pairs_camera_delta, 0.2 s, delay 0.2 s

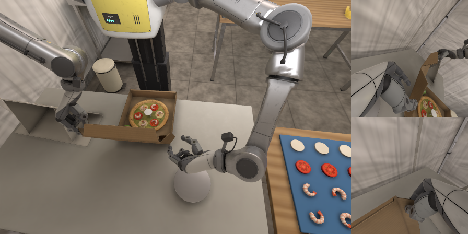R -311 46 579, 38 73 56, -86 50 -7, 0, tips 19 51 131, 18 64 136, 7 49 68, -11 47 60. L 7 92 566, -46 -42 78, 76 -64 11, 24, tips 14 -23 134, 17 -79 135, 7 -47 81, -11 -44 71. Base. Camera 1603, -3 -55 -84

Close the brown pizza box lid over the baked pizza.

R: position x=+0 y=-2 z=+0 thumb thumb_x=+0 thumb_y=+15 thumb_z=-7 index index_x=+2 index_y=-18 index_z=-6 middle middle_x=+0 middle_y=+0 middle_z=+0 ring ring_x=+0 ring_y=-1 ring_z=+0 | L: position x=-2 y=+1 z=+1 rotation rx=+0.7 ry=+0.5 rz=+0.5 grip=-1 thumb thumb_x=+0 thumb_y=+0 thumb_z=+0 ring ring_x=+0 ring_y=+0 ring_z=+0 | base forward=+0 left=+0 turn_left=+0.0
